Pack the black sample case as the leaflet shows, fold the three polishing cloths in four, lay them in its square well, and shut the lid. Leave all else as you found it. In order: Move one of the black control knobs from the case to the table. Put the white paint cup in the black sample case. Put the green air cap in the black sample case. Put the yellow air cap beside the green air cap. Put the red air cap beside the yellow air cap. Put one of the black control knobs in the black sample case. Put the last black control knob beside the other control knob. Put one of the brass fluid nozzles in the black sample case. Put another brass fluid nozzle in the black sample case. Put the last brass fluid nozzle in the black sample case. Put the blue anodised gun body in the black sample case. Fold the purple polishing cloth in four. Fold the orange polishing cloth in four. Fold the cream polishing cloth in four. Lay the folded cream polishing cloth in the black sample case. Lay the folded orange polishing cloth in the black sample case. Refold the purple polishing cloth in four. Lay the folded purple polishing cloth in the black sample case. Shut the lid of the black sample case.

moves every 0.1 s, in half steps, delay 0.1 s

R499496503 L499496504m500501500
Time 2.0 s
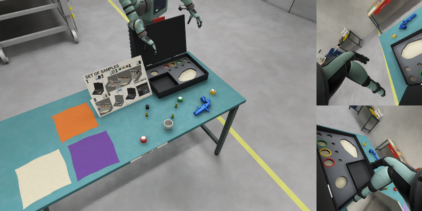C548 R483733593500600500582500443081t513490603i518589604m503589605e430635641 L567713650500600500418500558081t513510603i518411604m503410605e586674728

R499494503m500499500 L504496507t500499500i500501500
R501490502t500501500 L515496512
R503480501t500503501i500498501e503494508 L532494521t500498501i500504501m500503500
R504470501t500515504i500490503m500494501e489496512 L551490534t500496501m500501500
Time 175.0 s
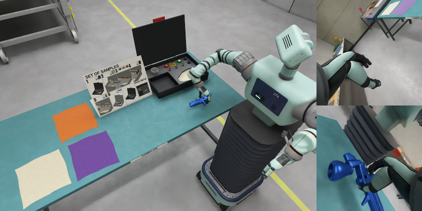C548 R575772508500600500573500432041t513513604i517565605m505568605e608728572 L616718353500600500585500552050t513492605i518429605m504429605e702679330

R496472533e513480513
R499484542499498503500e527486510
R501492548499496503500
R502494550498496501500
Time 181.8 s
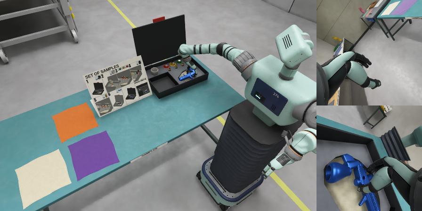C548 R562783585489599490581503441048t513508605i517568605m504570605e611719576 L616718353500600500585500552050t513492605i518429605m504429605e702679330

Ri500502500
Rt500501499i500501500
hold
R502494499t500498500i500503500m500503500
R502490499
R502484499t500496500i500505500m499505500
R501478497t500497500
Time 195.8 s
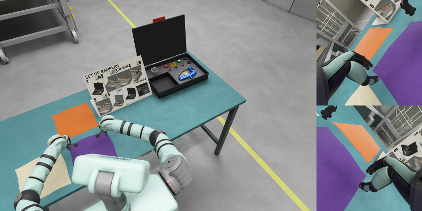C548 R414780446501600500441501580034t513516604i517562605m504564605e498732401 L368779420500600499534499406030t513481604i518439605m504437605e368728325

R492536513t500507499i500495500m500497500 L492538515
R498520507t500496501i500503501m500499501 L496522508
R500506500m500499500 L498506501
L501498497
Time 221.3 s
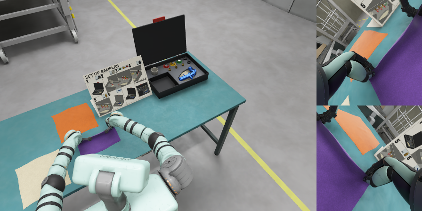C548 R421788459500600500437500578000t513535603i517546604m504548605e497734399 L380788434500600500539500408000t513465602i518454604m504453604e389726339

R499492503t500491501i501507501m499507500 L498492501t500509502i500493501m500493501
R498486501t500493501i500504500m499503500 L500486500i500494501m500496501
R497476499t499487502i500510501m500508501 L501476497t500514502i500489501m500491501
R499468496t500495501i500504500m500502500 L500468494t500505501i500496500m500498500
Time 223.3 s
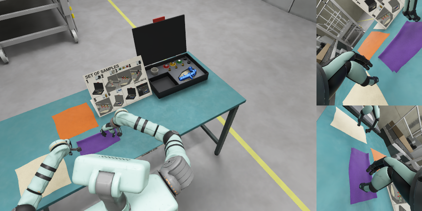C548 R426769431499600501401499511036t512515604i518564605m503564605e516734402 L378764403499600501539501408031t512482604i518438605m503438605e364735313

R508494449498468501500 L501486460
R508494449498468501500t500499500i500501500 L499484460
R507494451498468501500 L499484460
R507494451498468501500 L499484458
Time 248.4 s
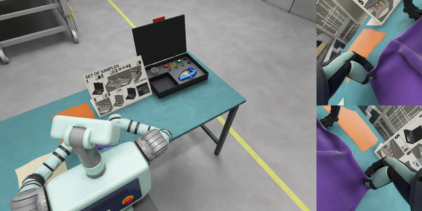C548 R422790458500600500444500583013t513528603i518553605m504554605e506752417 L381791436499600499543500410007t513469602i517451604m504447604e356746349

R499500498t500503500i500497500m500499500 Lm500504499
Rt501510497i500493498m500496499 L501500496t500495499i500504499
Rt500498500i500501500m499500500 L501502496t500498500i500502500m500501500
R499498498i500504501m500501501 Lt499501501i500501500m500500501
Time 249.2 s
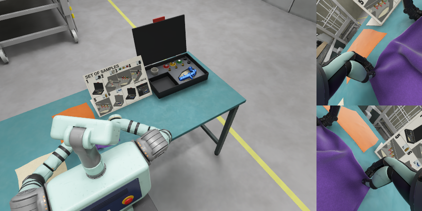C548 R422791458500600500444500583011t513528604i518551605m503553605e506752417 L381791436499600500543500410001t514466602i518453604m504451604e356746349

Rt502514495i499491497m500495499 Lt501489496i499508497m500505498
Li499508497
R499500498i500492497m500497499 Li500509497
Rt501511496 Lt501489496
Ri500491497m500497499 L499502498
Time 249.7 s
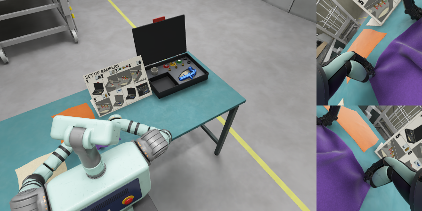C548 R422791458500600500444500583000t513536602i517547604m503547603e506752417 L381791436499600500543500409000t513465602i517453604m503452604e356746349

Lt501488495i499510496m500505498
Ri499490497
Rt501512495 L499500498
Rm501498499
Ri500490496 Lm501505498
R502502499m500498500
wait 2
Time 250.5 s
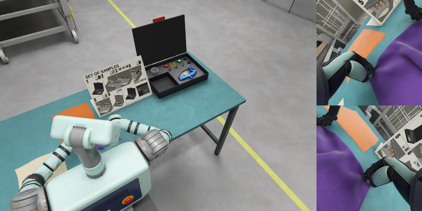C548 R422791458500600500444500583000t514536603i518546604m504545603e506752417 L381791437499600500543500409000t513465602i517453604m503452604e356746349

Rt501513495i498490496m500498499 Lm500505498
R501500497 L499498498
R501486497 L499484496502502499500
R502468499500502500500t502513494i500489496m500497499 L499468496502504499500t501487495
R499458498500504500500 L498458494500504500500
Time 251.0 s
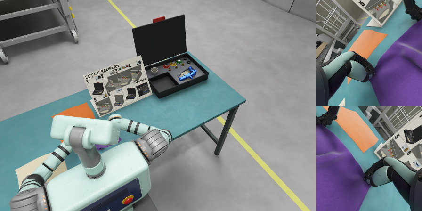C548 R422790458500600500444500583000t513536603i517547605m503545603e506752417 L381790436500600500542500409000t513465602i517453604m503453604e355746349

R497454497 L496456493i500511496
R491452497500494500500t502514494i498489495 L493454485500496500500
R484452497500488500500 L489452480500490500500m500505498
R480450498499486498500 L486450477500486500500e492498496
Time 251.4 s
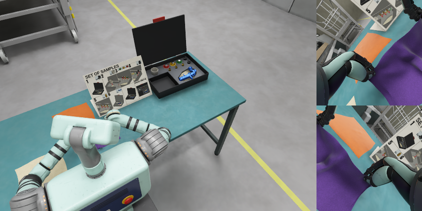C548 R420779458500600500443500582000t513536603i518546605m503544603e505751419 L380779434500600500543500410000t514465603i518453605m503453604e353745348

R478450499499484498500 L487450475500486500500
R476452497500484500500i500488495 L487452475500486500500t501486494i499512495m501505498
R473454496501484502500 L485456473500484500500
R468460494500482500500 L486462469498482501500
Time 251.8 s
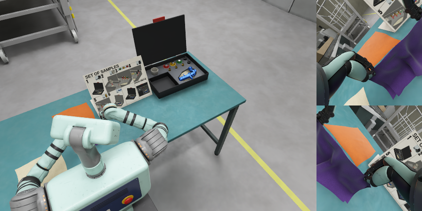C548 R415769458500600500434500575000t512537603i517547605m503544603e501747424 L377769429500600501552501415000t514466603i519453605m503454605e352745347

R464468493500480500500 L486468469498480501500
R462472494500478500500 L486474469500480500500
R461474492500478500500 L485476467500480500500
R461474492501480502500 L485476467499478503500e523518494
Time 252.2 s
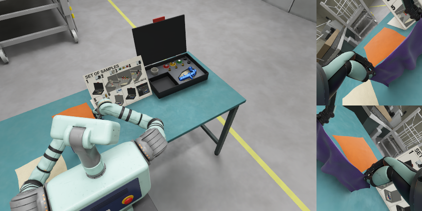C548 R407762457501600500423501563000t513537603i518547605m503544603e495743428 L373762423501600501564500423000t514466603i519454605m504454605e355749345

R461474492501480502500 L487476466499478503500e530520496
R461476492500478500500 L487476466498478501500e540524495
R459478490500478500500 L487480468498478501500
R458484489500478500500 L488486470499478503500
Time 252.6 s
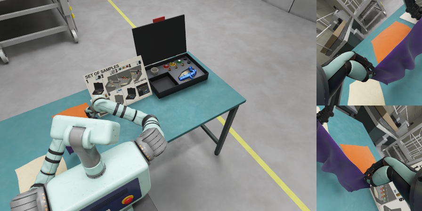C548 R398758455501600500413501550000t513537603i518547605m503544603e488739431 L370757416501600501576500435000t514466603i519454605m504453605e362754343

R458490489501478502500 L488490470501478502500
R458492489501480502500 L489494472500478500500
R458494489500480500500 L491494473498478501500
R458494487500478500500 L491494472499478503500
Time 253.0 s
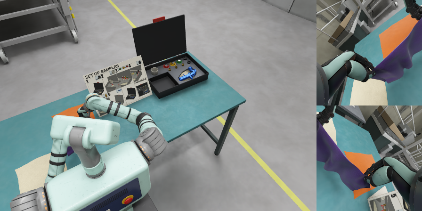C548 R388756453501600500406501535000t513537603i518547605m503544603e480736433 L367756410501600501586500449000t514466603i519454605m504453605e373759341

R458494487501480502500 L491496472499480503500
R462494487501482502500 L492496475501482502500
R469496489500484500500 L493496479500484500500
R477496493500488500500 L495496485498488501500
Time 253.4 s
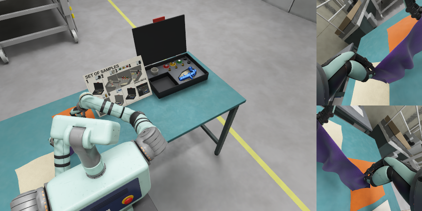C548 R380756451500600500402501522000t513537603i518547605m503544603e471733432 L365755405500600501592500461000t514466603i519454605m504453605e385762340

R485496494501492502500 L496498489499492503500
hold
hold
R502496499
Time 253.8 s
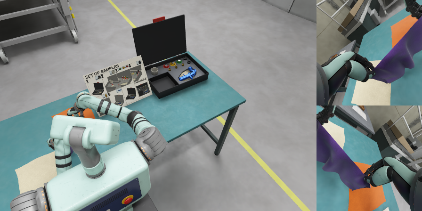C548 R376756449500600500401500515000t513537603i518547605m503544603e468731432 L365755402500600500595501467000t514466603i519454605m504453605e389762340

hold
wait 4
B500497500
B499489500
B498477500
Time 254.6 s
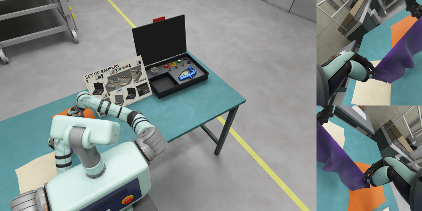C548 R376755450500600500401500515000t513537603i518547605m503544603e469731432 L365755403500600500595501467000t514466603i519454605m504453605e389762340

B498465500
B497455500
B496447499
B496442499
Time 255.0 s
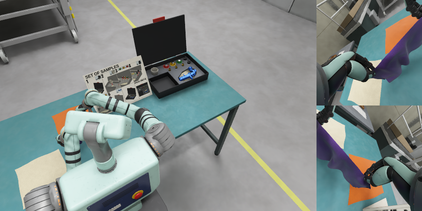C548 R389755456500600500401500515000t513537603i518547605m503544603e482732439 L377755409500600500595500467000t514466603i519454605m504453605e403762347

B496439500
B496438500
B496440500
B497444499
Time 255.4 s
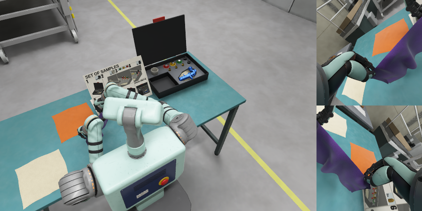C548 R411755468500600500401500515000t513537603i518547605m503544603e505731452 L399755421499600500594501467000t514466603i519454605m504453605e426762360

B497451499
B497460500
B498471500
B499483500
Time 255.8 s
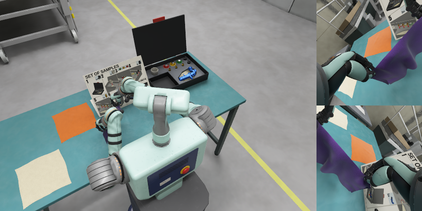C548 R434755480500600500401500515000t513537603i518547605m503544603e525731462 L422755433499600500594501467000t514466603i519454605m504453605e445762370

hold
hold
hold
hold
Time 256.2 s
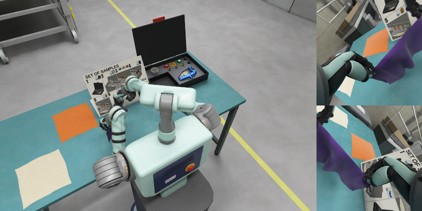C548 R437755482500600500401500515000t513537603i518547605m503544603e528731464 L425755435499600500594501467000t514466603i519454605m504453605e449762372

hold
hold
hold
hold
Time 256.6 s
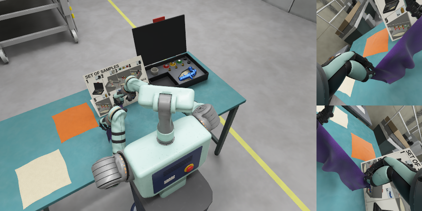C548 R437755482500600500401500515000t513537603i518547605m503544603e529731464 L425755435499600500594501467000t514466603i519454605m504453605e449762372

hold
hold
hold
hold
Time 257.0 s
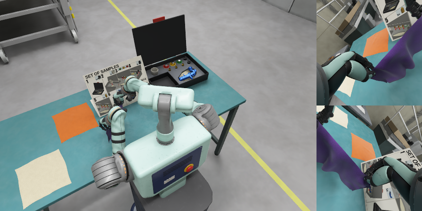C548 R437755482500600500401500515000t513537603i518547605m503544603e529731464 L425755435499600500594501467000t514466603i519454605m504453605e449762372

hold
hold
hold
hold
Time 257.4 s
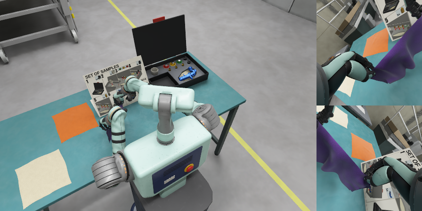C548 R437755482500600500401500515000t513537603i518547605m503544603e529731464 L425755435499600500594501467000t514466603i519454605m504453605e449762372

hold
hold
hold
hold
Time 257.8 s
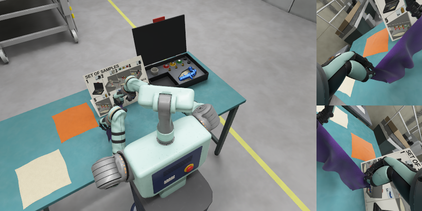C548 R437755482500600500401500515000t513537603i518547605m503544603e529731464 L425755435499600500594501467000t514466603i519454605m504453605e449762372

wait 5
R499498498 L499498498
R496506499 L496506499
R492512501 L492514501
R491516499 L492516501
R495518497 L497518497499498498500e475502489
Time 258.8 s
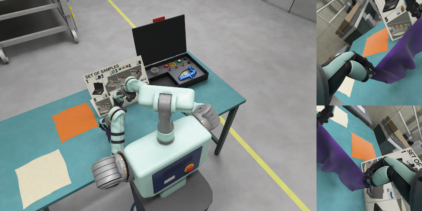C548 R436757482500600500401500516000t513537603i518547605m503544603e528732463 L424757435499600500594501467000t514466603i519454605m504453605e447762371

R507518496 L509518495e479504486
R521518493 L521520493e491506484
R528520491 L529522492e503508482
R532522489 L532522489
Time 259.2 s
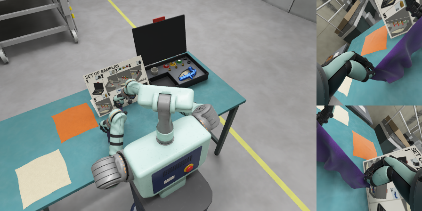C548 R437762481500600500401500516000t513537603i518547605m503544603e530734462 L426762435500600500595500468000t514466603i519454605m504453605e444763368

R535524491501500502500 L534524489501500502500
R535526491501500504500 L534526489501500504500
R535528491501500504500 L534526489502500506500
R535528491500500506500 L534528489502500506500
